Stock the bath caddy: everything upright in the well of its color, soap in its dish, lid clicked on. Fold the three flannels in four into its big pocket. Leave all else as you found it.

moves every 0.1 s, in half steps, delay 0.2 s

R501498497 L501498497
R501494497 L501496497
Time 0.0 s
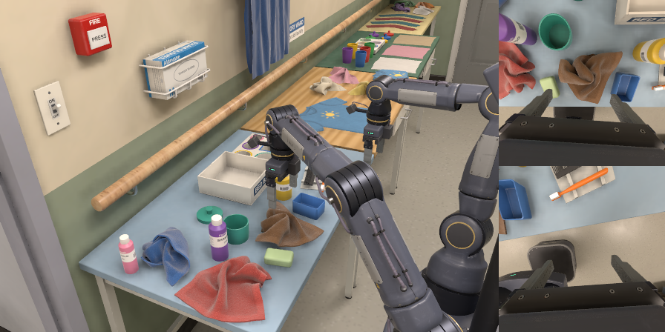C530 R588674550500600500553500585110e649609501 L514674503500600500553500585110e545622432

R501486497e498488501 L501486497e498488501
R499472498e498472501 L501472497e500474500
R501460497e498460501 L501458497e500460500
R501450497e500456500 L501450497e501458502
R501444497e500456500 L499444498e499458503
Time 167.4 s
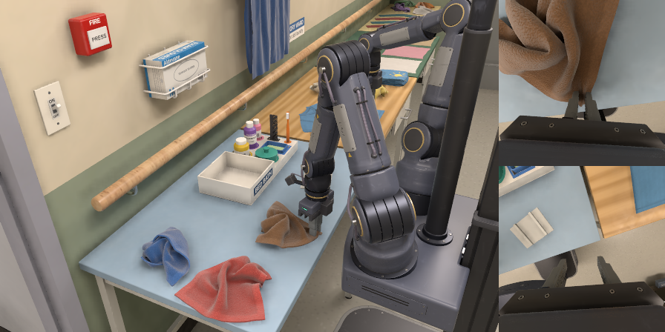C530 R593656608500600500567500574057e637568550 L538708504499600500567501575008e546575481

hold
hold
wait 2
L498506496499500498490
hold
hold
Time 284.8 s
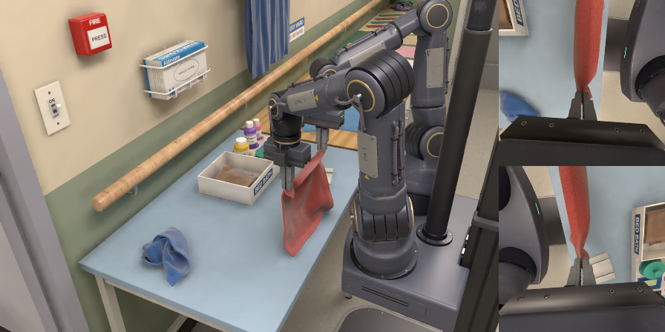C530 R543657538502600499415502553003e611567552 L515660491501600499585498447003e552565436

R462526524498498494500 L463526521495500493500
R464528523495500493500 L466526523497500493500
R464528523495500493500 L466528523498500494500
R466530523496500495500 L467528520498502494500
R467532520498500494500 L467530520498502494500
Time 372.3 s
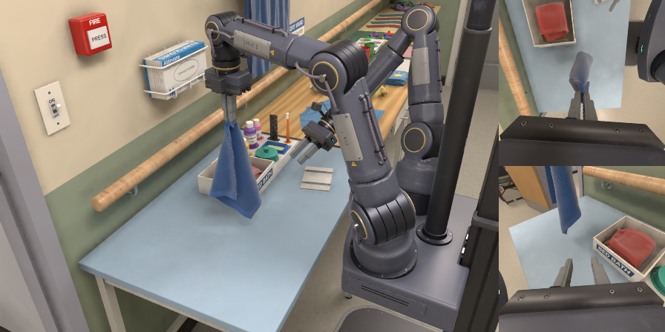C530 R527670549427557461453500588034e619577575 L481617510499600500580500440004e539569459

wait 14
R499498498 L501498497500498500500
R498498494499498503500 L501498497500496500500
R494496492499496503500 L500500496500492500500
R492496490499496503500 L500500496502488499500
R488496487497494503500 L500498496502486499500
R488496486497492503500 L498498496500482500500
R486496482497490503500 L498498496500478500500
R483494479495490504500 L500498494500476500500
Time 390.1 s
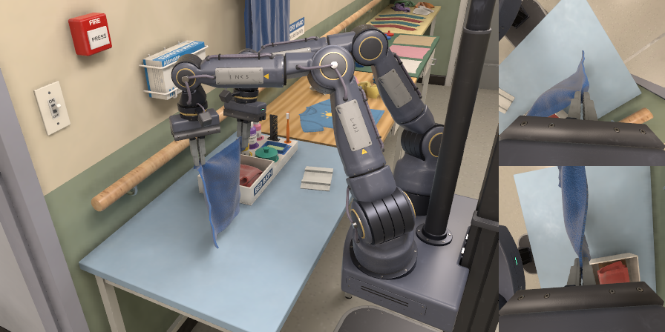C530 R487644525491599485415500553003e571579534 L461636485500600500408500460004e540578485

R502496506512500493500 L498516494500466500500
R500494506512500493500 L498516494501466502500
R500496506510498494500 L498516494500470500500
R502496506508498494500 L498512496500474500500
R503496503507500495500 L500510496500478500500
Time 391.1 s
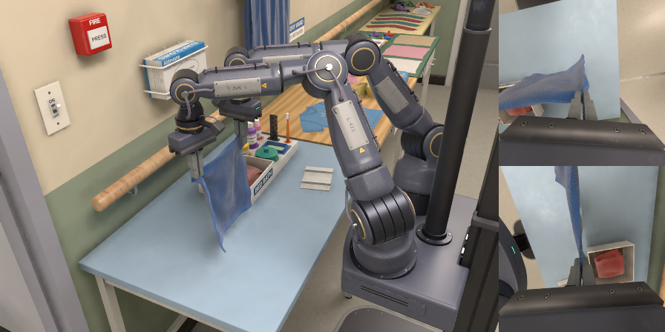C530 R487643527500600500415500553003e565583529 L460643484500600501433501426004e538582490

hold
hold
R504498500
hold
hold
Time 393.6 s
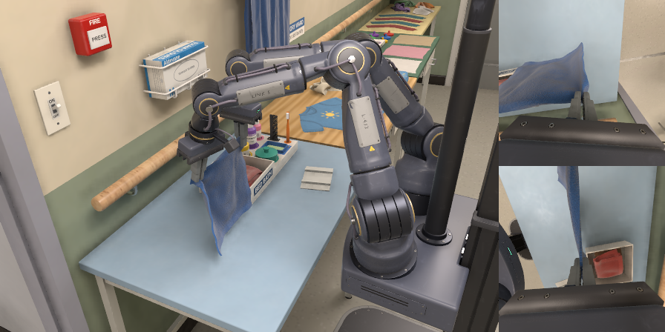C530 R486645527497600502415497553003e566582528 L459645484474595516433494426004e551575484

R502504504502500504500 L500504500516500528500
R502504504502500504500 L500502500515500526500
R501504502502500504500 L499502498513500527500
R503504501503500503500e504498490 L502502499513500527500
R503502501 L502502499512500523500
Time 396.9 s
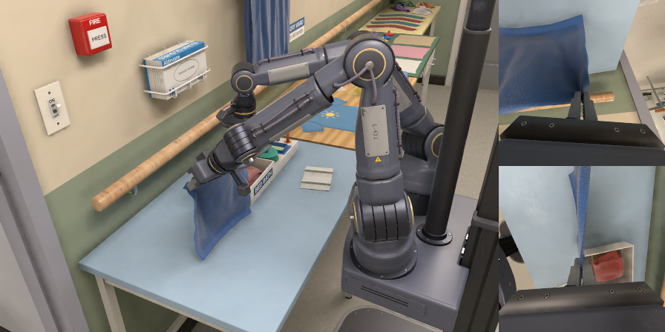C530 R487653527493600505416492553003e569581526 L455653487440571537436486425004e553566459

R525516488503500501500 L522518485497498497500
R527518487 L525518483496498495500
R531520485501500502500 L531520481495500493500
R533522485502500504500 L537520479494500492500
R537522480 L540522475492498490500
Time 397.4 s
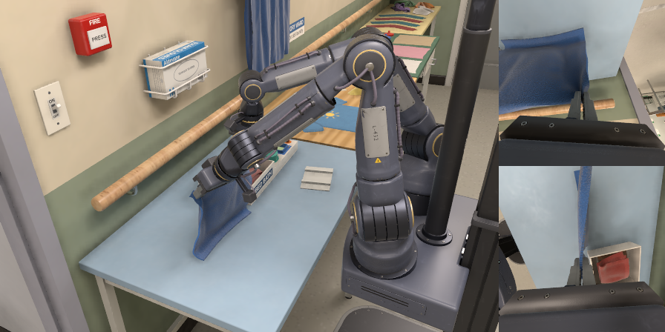C530 R492658523492599506416490553003e573578524 L459658483443574535435486425004e554565457

R540524477502498504500 L544524471491498489500
R541524479 L546526470491498489500
R541524479502500504500 L548526470490500487500
R540526477 L547526472490500487500
R540528477502500504500e521492478 L542526472489498485500
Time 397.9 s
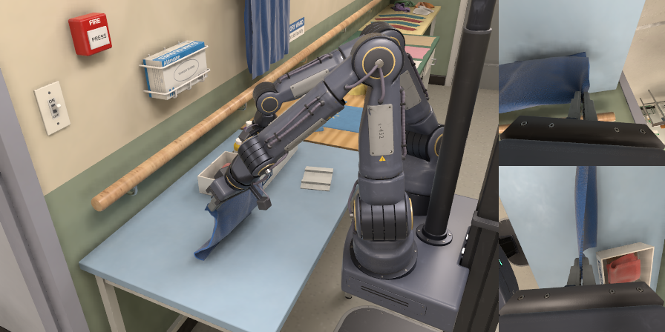C530 R501665518489599507416487552003e579574522 L470665477450581531434488426004e559565460

R538528478 L543528474489498485500
R537528480 L541530474489500485500
R537530480503500501500 L541530474489500485500
R537532479503500503500 L540530475489500485500
R537532480 L540530475490498487500
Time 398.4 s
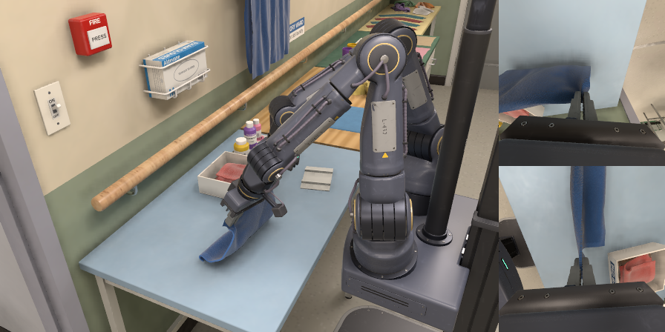C530 R510672513487599508416485553003e584573518 L481672470462589524433490427004e560567467

R536532481502500504500 L540532475492498486500
R534530482 L538530478492500486500
R534532482 L535530479489500485500
R532532483501498502500 L531530481490500487500
R530532483502500504500 L531534481492500486500
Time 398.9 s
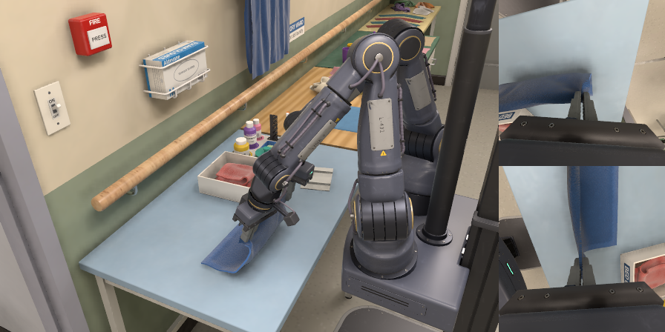C530 R518680508485598510417482552003e586572514 L490680464473595517432493427004e558568471

R530532483502500504500 L531532481493498488500
R528532484 L529532482493498488500
R525528488503500501500 L524528486494500490500
R521524489 L521524487494500490500
R518518491501500502500 L517516489495500493500
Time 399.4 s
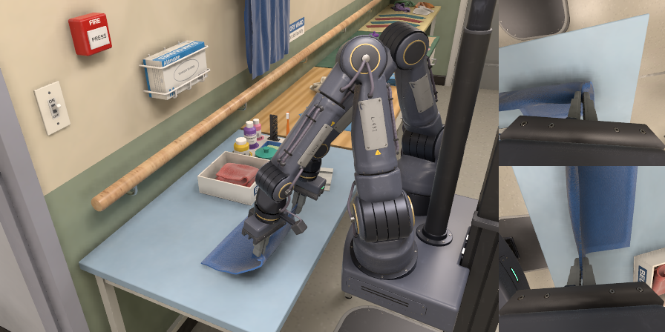C530 R525689503483598510417480552003e586574508 L497689460483598510431496427004e551570474

R515512494 L512510493496500495500
hold
R504500500501500502500 L502502499
hold
hold
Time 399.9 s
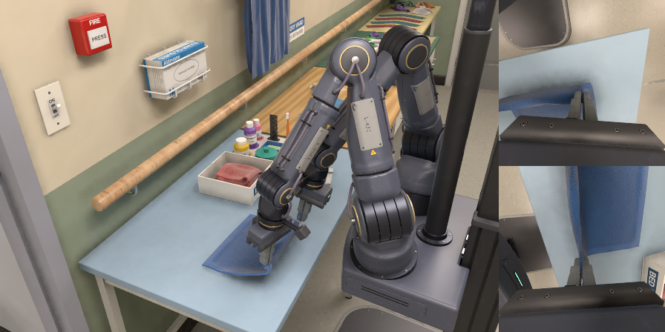C530 R527692502483598511417480552003e586574506 L500692458488599507431497428004e549572476

R501498502499500498500 L498496501
R497496503498500496500 L495494504
R490492508495500493500 L488492507499498498500
R485488511494500490500 L485490511498498496500
R480486515490498487500 L479486513498496494500
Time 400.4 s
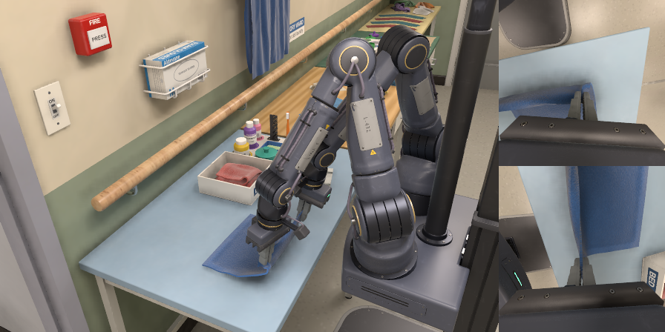C530 R527692502484598511417481552003e584575508 L499692459488599507431497428004e549572478

R478486515489498485500 L474484515498496494500
R475486519489500483500 L471486518498496494500
R473490520491500482500 L471490518
R472494520491500482500 L469494519498496496500
R468498522489500485500 L467498520498496494500
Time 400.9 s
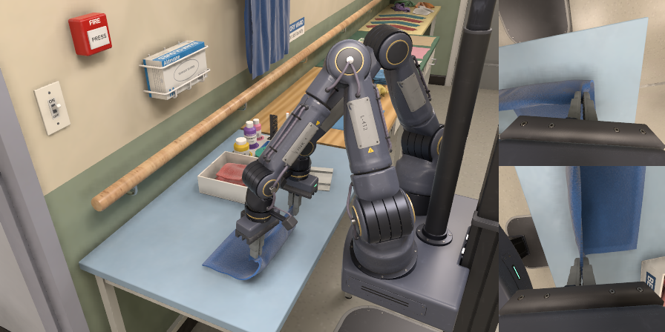C530 R520689506497600502415496553003e576577519 L493689462492600505433498426004e548576485

R466502523489500485500e454528525 L463502521498496494500
R465506525489500485500 L462506522498496494500
R464510523489500485500 L462510522498496496500
R464512523489500485500 L464514523497496497500
R468518522492500486500 L466518523497496497500
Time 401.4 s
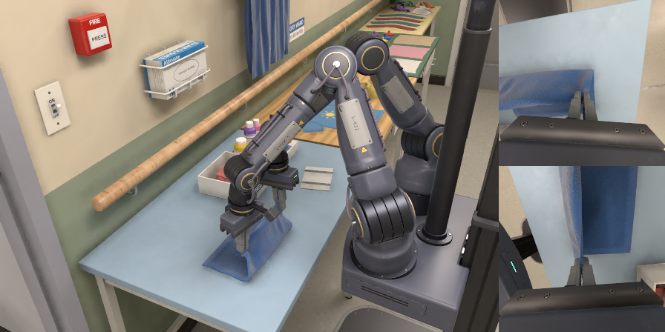C530 R511690512510599494416512552003e565584526 L484689468496600503435500424004e541582491

R470522523493500488500 L467522520498496494500
R472526520493500488500 L468524517498494496500
R472526520493500488500 L468526517498494496500
R475526519493500488500 L473526518
R477526518491500489500 L474526515499496498500
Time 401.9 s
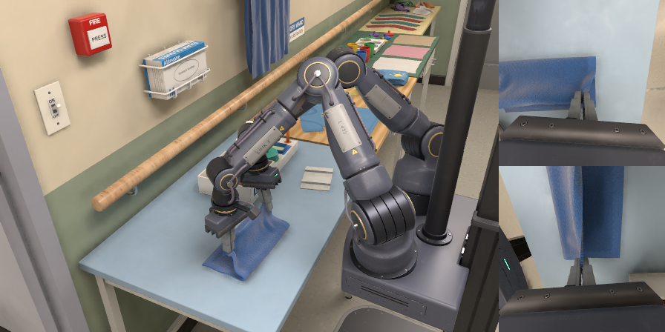C530 R503695517522597487418526551003e553595531 L475695473499600501438500422004e533590496

R480526515492500490500 L476526514
R482524514494500490500 L477526512498494501500
R484522513494500492500 L481524512
R486520512494500492500 L484520509500496500500
R491514510 L488516507500496500500
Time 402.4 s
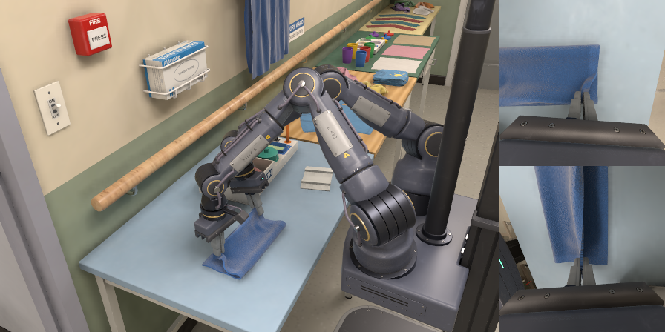C530 R496702521531593481421536549003e545608535 L468702477500600500440500420004e527597499

R494510507498500494500 L491512504
hold
R502502504
hold
hold
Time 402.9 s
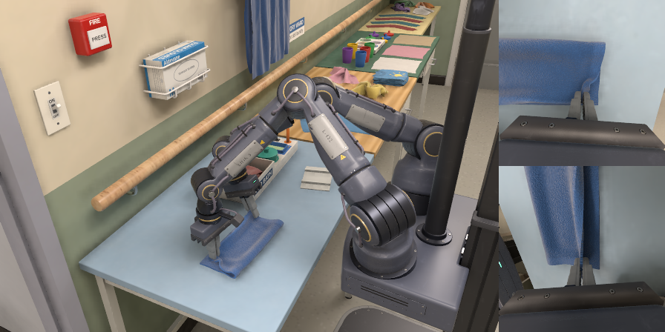C530 R494705522535591479422541548003e543613536 L465705479500600500441500419004e525599500

L499500498
L497500499
R502500504 L496502500
L496502502500496500500
R502500504 L494504500
R502500506500500500510 L494504500497496499509
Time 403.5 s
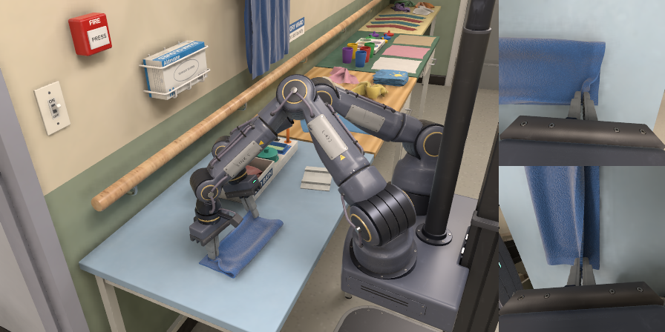C530 R494705522535591479422541548003e542614536 L465705479500600501441501419004e524600500

R500500506500502500504 L494504500497496499500
R502500506500502500506 L495502498498498501510
R501498502 L497502499500498500504
R500498500 L500500500
R498498501 L499500498500500500497
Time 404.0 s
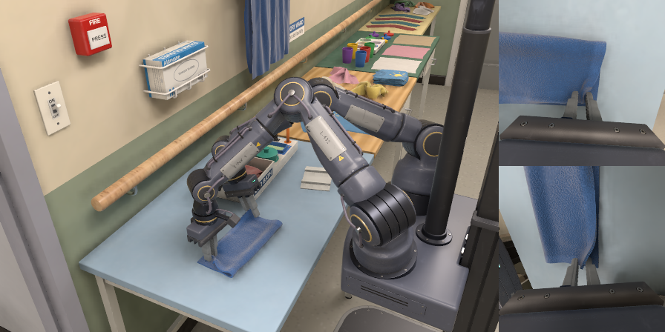C530 R493705523534591479423541549013e542614537 L463706479500600500443500418014e523601500

R499498503500500500510 L498500496500500500507
R499496503500500500503 L498500496
R499496503500500500497 L500500496500500500514
R499498503 L500500494
R497498503 L499500492500500500518
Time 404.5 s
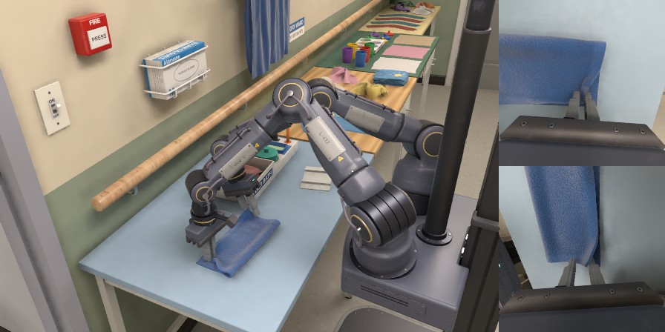C530 R492705524535591478423541549023e542615537 L462706479501600500443500418009e522601500

R496496502500500500503 L498498494
R496496502500500500506 L498498496500500500506
R499494503 L498498496
R499494503 L500498496
R497490503 L500496496
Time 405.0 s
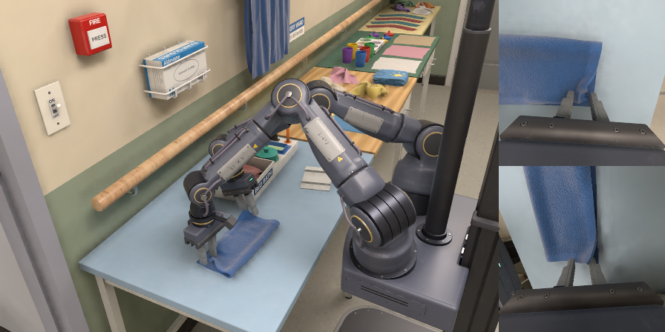C530 R491704525535591478423541549026e541616537 L461706477501600500443501418030e521602499

R497486503501500502503 L501492497
R496478506502500504500 L502484499
R496470506502500506500 L504478498
R497464508505500507500 L505474496e512494504
R499460507505500507500 L507472495
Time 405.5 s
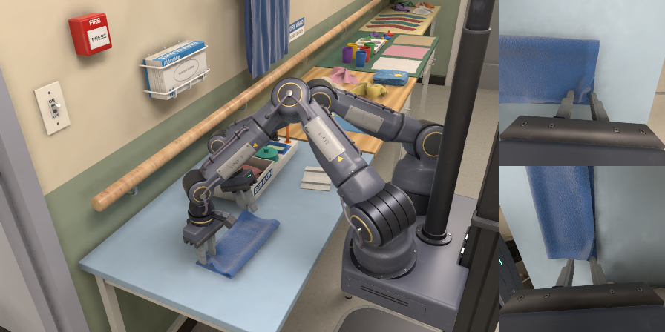C530 R490700526533592479422539549029e542614537 L461704477501600500443500418030e522600498

R506456510505504507500 L512474497
R514452514507508508503 L517474495500498500500
R523448519510514509500e536438494 L525476492
R528448521510516509504 L528478489500498500500
R533446523512520508500 L531480487500496500500
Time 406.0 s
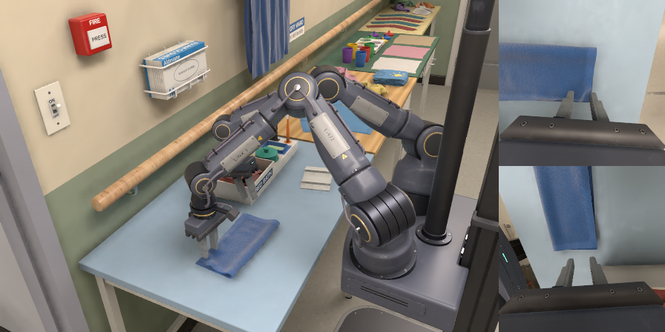C530 R492689529526595484423530556029e549602537 L464697475501600500444501417030e526596498

R538446525512520508500 L530484490
R541448526510520509500 L525486492
R546452533510522509500 L519488494500498500500
R555462540509524507500 L513492495
R563470548509526505503 L507496497
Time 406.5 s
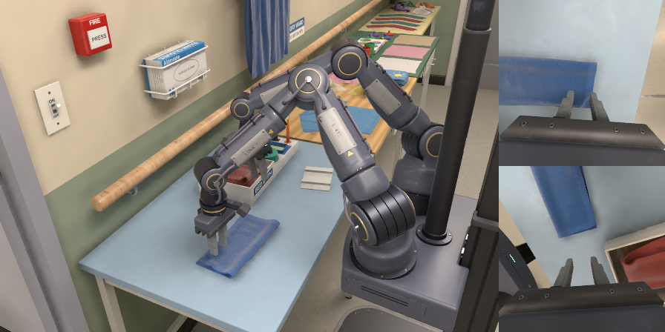C530 R501676536515598489433518572033e564585537 L471693473501600500446501416030e531591497

R572476555509528505500
R575480556509528505500 L503498501
R578480559509528505500e574460511
R580482558507528506500e574466511
R581482560507528506500
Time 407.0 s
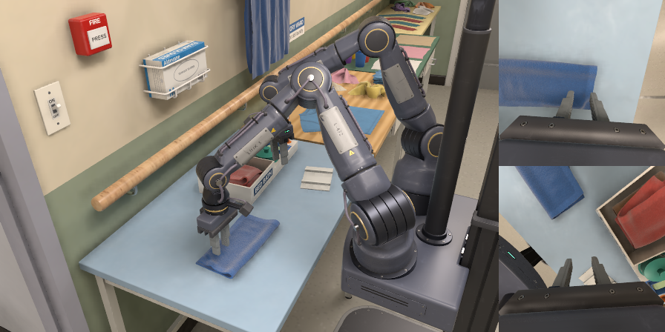C530 R519670550508600494452509587036e582573540 L471693472501600500446501416030e532591497

R579482561507528506500
R576484560507528506500
R577486557506528504503
R577488557505530502500
R575492556504530500500
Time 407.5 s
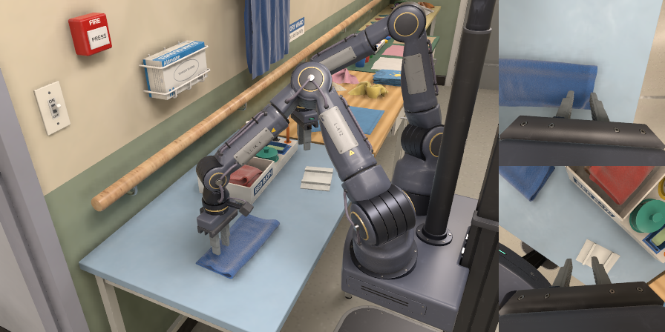C530 R539666565501600498475502597036e603567546 L471693472501600500446501416030e532591497

R575496556503528501500
R574498554500528500500
R574498554500528500500
R574498554502530499500
R571500553502528499500
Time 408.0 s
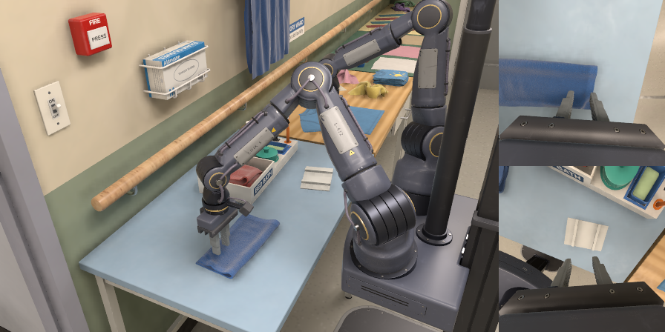C530 R558665580500600499501501600039e620566551 L471693472501600500446501416030e532591497

R565500549499526498500
R553498541499522498500
R543498530502516499500
R526498515502508499500
R513498505500504500500
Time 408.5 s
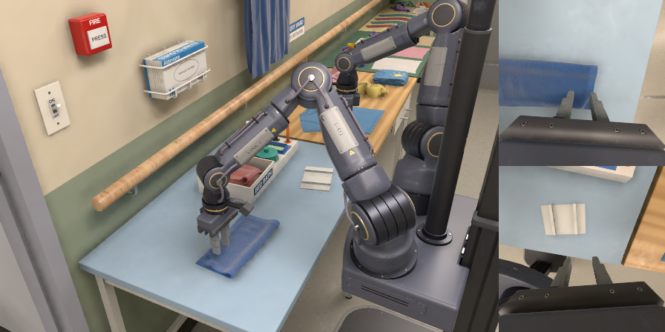C530 R573665592500600500522500598039e631568554 L471693473501600500446501416030e532591497

hold
hold
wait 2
L501500497500504500500
L501500497500510500500
L499500498500518500500
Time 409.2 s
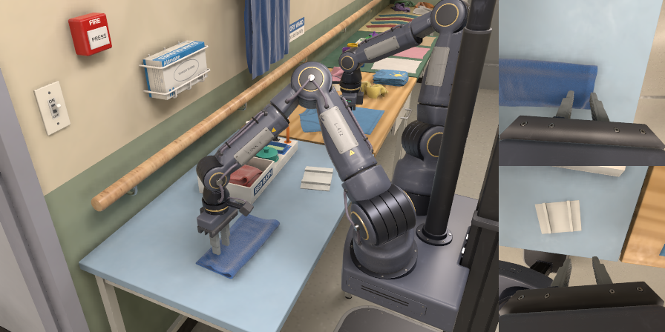C530 R575665593500600500524500597039e632568555 L471693473501600500446501416030e532591497

L499500498501526502500
L500502500501534502500
R502498499 L502502499500538500500
L499502498500540500500
L499502498500540500503
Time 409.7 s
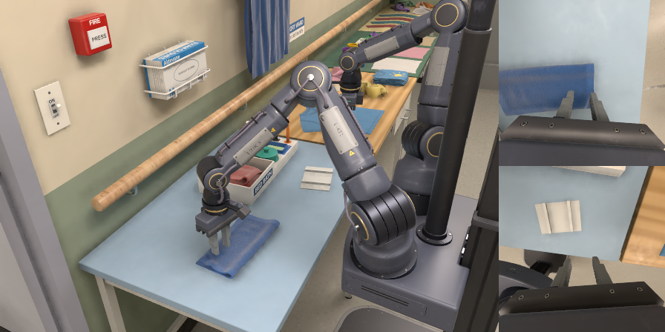C530 R575665593500600500524500597039e632568555 L471694473500600500429500430030e531589494

L499502498500542500500
L500502500500542500500
L499502498500540500500
L500502500500540500500
L499502498501538502500e495494489
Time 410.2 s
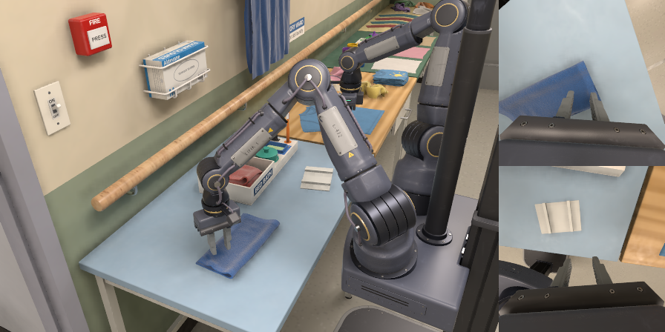C530 R575665593500600500524500597039e632568555 L471694473500600500408500460033e529586489

L500502500500540500500
L501502497500540500500
L499502498500540500500
L499502498500540500500
L500502500500540500500
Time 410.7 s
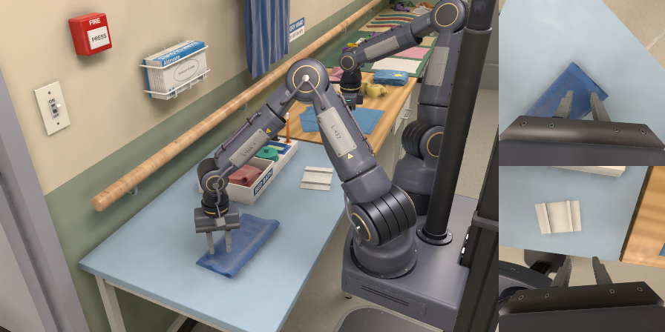C530 R575665593500600500524500597039e632568555 L471695472500600500400500495033e528585485

L500502500503540501500
L500502500502540499500
L499502498500540500500
L499502498500542500500
L502502499500540500500
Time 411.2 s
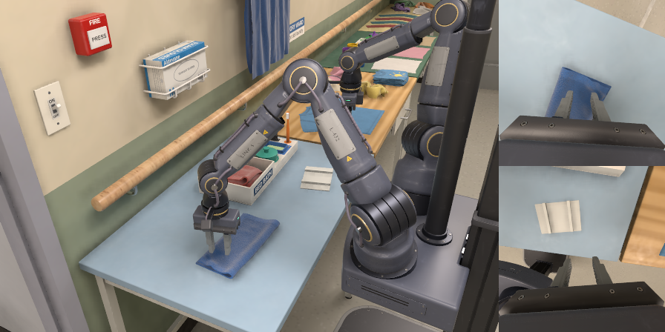C530 R575665593500600500524500597039e632568555 L470696473500600500405500531033e526583480

L499502498500540500500
L500502500500540500500
L499502498501542502500
L499504498501540502500
L501504497500540500500
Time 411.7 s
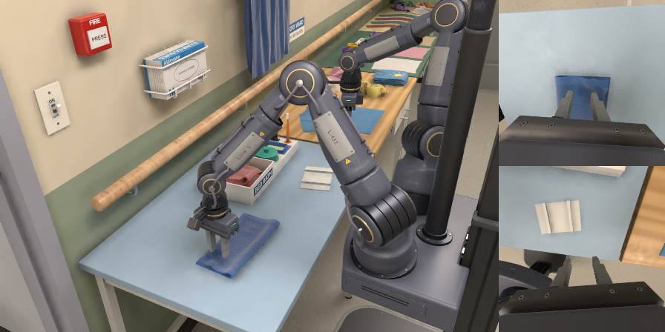C530 R575665593500600500524500597039e632568555 L470697473500600500423500564033e524582476

L500502500500540500500
L500502500500540500500
L500504500500540500500
L501504497500540500500
L502504499500540500500
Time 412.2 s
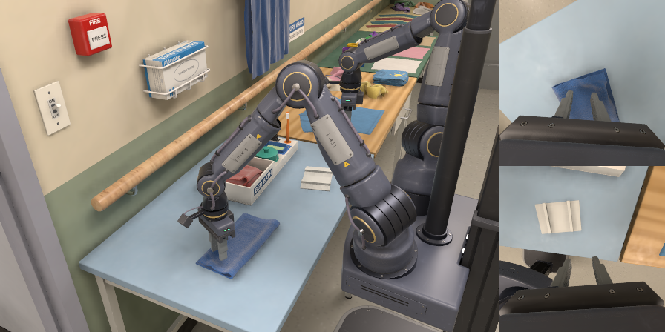C530 R575665593500600500524500597039e632568555 L470698473500600500451500587033e522581471

L500504500500540500500e494502492
L499504498500540500500
L499502498500540500500
L499502498500540500500
L500504500500540500500
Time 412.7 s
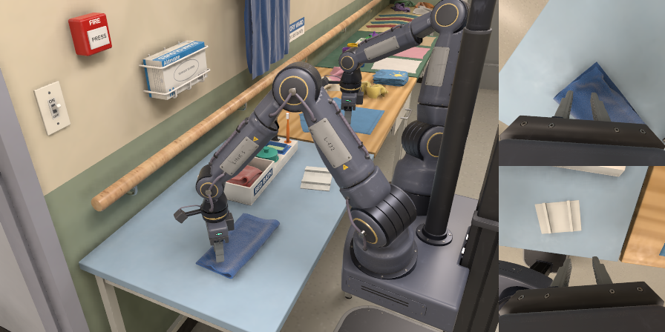C530 R575665593500600500524500597039e632568555 L469699473500600500485500599033e520581468

L500504500500540500500
L502504499500540500500
L502502499500540500500
L501504497500540500500
L500504500500538500500
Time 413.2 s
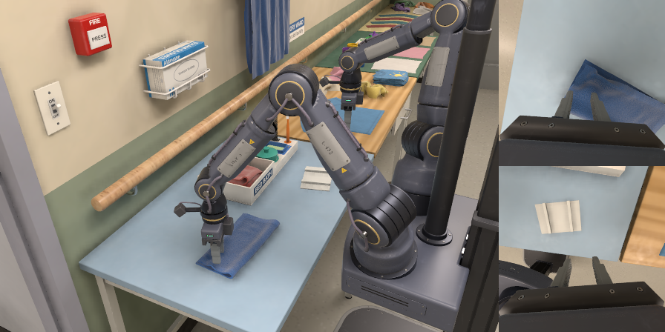C530 R575665593500600500524500597039e632568555 L469701473500600500521500598033e518581464

L499506498500534500500
L499508498500526500500
L502512499500520500500
L502516499
L502518499500504500500
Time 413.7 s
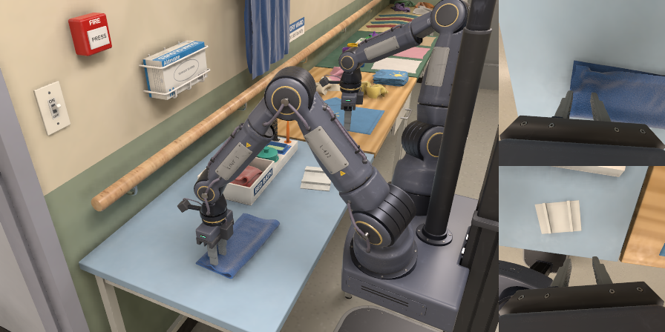C530 R575665593500600500524500597039e632568555 L469702473500600500549500587033e516582461

L502518499
L502516499
L502512499
L501508497
hold
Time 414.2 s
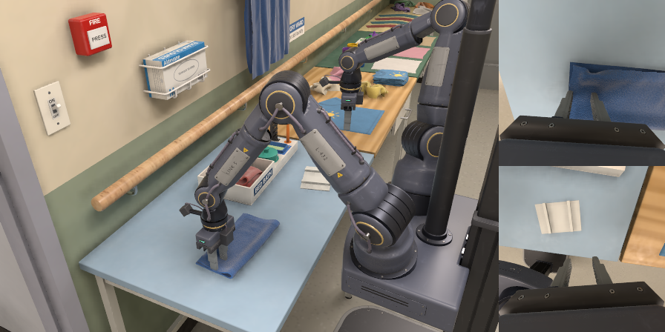C530 R575665593500600500524500597039e632568555 L469707473500600500552500585033e513585462

hold
hold
L502506499500500500497
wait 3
L501506497500500500497
hold
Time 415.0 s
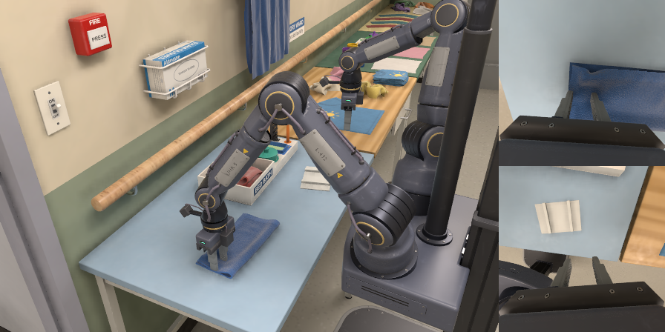C530 R575665593500600500524500597039e632568555 L469707473500600500552500585030e513585462

L501506497500500500497
hold
L502506499500500500497
hold
hold
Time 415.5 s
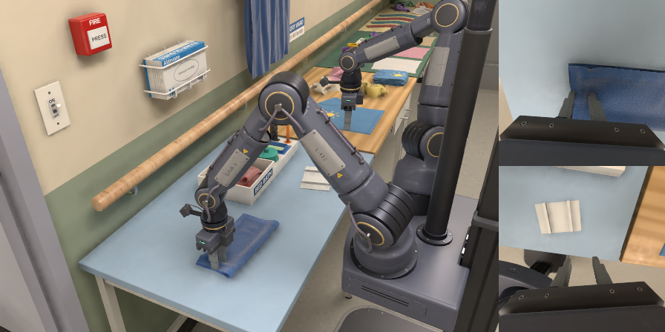C530 R575665593500600500524500597039e632568555 L469707473500600500552500585023e513585462

hold
L503506497500500500497
hold
hold
hold
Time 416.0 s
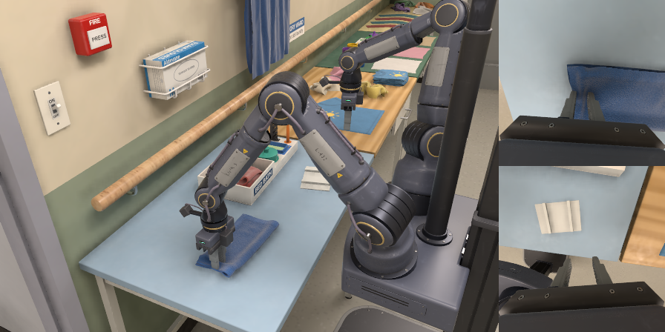C530 R575665593500600500524500597039e632568555 L469707473500600500553500585020e513585462

L503506497500498500496
hold
hold
hold
L504506498499500498496
hold
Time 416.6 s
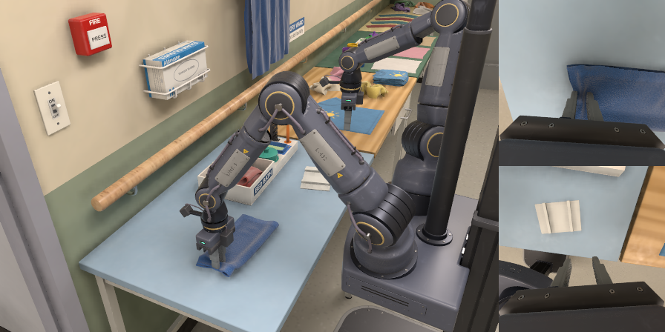C530 R575665593500600500524500597039e632568555 L469707473499600500552500585017e513585462

hold
L501506497500500500500
L501506497500500500497
L503506497500500500506
hold
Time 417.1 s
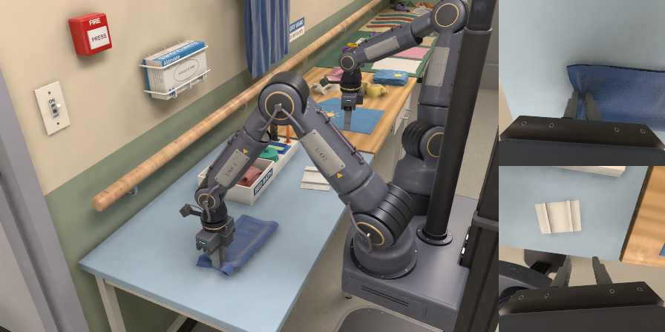C530 R575665593500600500524500597039e632568555 L469707473500600500552500585011e513585462

hold
L504506498500500500506
hold
hold
hold
L503506497499498498504
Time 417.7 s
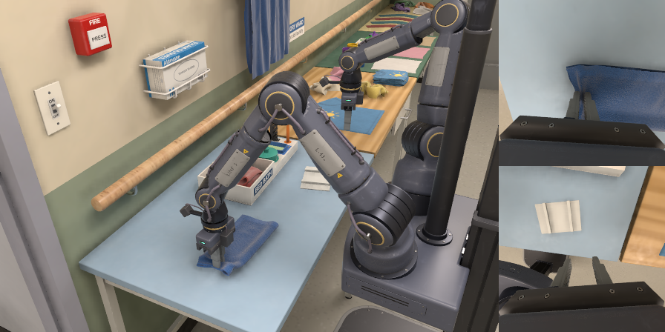C530 R575665593500600500524500597039e632568555 L469707473499600500553500585008e513584462

hold
hold
L501506497500500500500
L501506497500500500490
hold
hold
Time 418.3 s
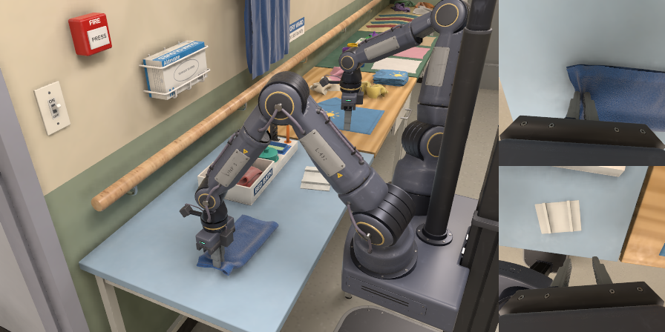C530 R575665593500600500524500597039e632568555 L469707473500600500552500585006e513585462

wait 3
L504502498
L504498498498500501500
L504494498496500502500
L502486499494500502500
L503480501494502502500
L503474503493502505500
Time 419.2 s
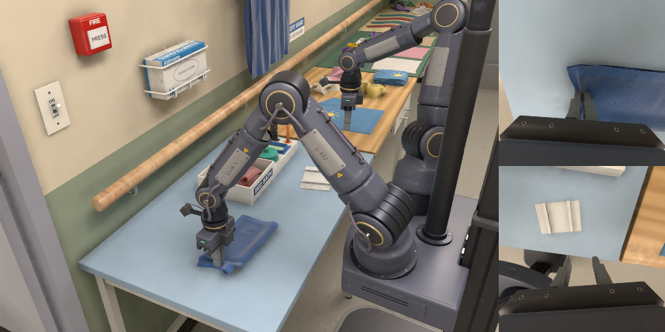C530 R575665593500600500524500597039e632568555 L469706473499600499552502585005e515584463

L505472502492500506500
R502500499 L507468506490500506500
L508466510488500507500e537484532
L510464513488500507500e540486535
L511464515486500508500
